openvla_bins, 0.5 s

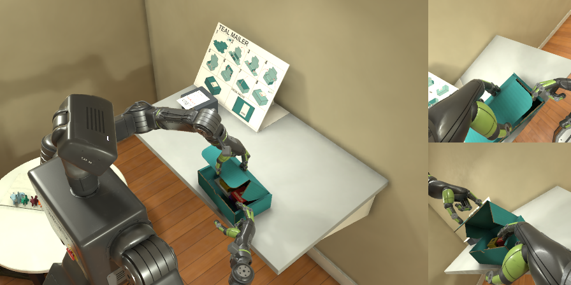R 47 231 1432, -56 -45 70, 79 -54 29, 75, tips 15 2 124, 24 91 125, 6 92 125, -9 40 66, -22 39 59. L 47 85 1422, -17 76 63, -90 15 -42, 73, tips 15 -13 124, 24 -103 125, 6 -99 125, -10 -40 66, -21 -39 59. Base. Camera 2047, -1 -71 -70

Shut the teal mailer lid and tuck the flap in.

128 128 128 128 128 128 194 128 128 128 128 128 128 128 128 128 128 128 128 128 128 128 133 127 131 128 128 128 151 128 125 127 128 132 129 128 133 128 128 128 126 128 128 126 128 128 128
